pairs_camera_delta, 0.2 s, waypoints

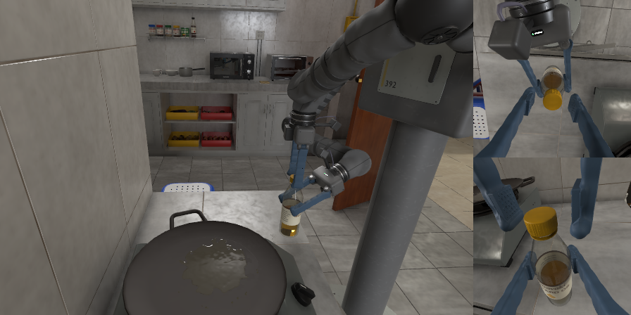R 160 139 818, -86 49 -12, -35 -39 85, 52. L 170 56 785, -3 91 41, -2 41 -91, 60. Camera 569, 3 -91 -41

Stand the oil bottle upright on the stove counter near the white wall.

R: position x=+0 y=+0 z=+0 rotation rx=-0.3 ry=+0.1 rz=-0.1 grip=-5 | L: position x=+0 y=+0 z=-1 rotation rx=+0.0 ry=-0.3 rz=-0.2
